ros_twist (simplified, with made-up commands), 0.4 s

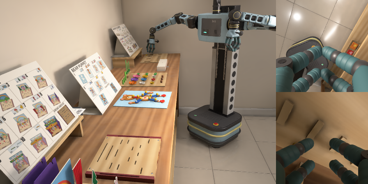R 211 -711 838, 21 -3 -98, 18 98 1, 21, tips 19 -19 131, 19 18 131, -19 19 131, -19 -19 131. L 340 353 1005, 0 0 -100, 91 -41 0, 0, tips 19 7 130, 19 -7 131, -19 -8 131, -19 5 130. Base. Camera 1743 1239 1343, -52 -77 -37, -81 58 -7

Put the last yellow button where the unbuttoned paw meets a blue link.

right_twist: {linear: {x: -0.004, y: -0.051, z: -0.013}, angular: {x: 0.00, y: 0.00, z: 0.00}}
right_gripper: {position: 0.021}
right_thumb: {thumb_x: 0.000, thumb_y: 0.000, thumb_z: 0.000}
right_index: {index_x: 0.000, index_y: 0.000, index_z: 0.000}
right_middle: {middle_x: 0.000, middle_y: 0.000, middle_z: 0.000}
right_ring: {ring_x: 0.000, ring_y: 0.000, ring_z: 0.000}
left_twist: {linear: {x: 0.000, y: -0.001, z: 0.000}, angular: {x: 0.00, y: 0.00, z: 0.00}}
left_gripper: {position: 0.000}
left_thumb: {thumb_x: 0.000, thumb_y: 0.000, thumb_z: 0.000}
left_index: {index_x: 0.000, index_y: 0.000, index_z: 0.000}
left_middle: {middle_x: 0.000, middle_y: 0.000, middle_z: 0.000}
left_ring: {ring_x: 0.000, ring_y: 0.000, ring_z: 0.000}
cmd_vel: {linear: {x: 0.000, y: 0.000}, angular: {z: 0.000}}
